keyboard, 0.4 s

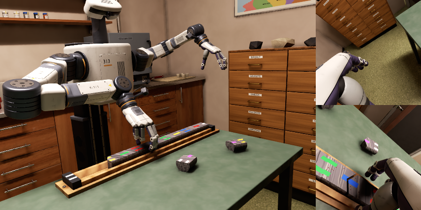R -64 316 841, 0 100 0, 68 -1 -74, 62, tips 15 8 125, 24 85 126, 6 85 125, -10 40 64, -22 39 58. L 283 100 1344, 0 100 0, -78 0 63, 96, tips 15 12 123, 21 -106 124, 4 -106 125, -13 -107 122, -28 -104 102. Base. Camera 366, -1 21 98, 100 6 0

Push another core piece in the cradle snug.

R> d17 r39 w16 x1 ring 0 0 1 little 0 0 2
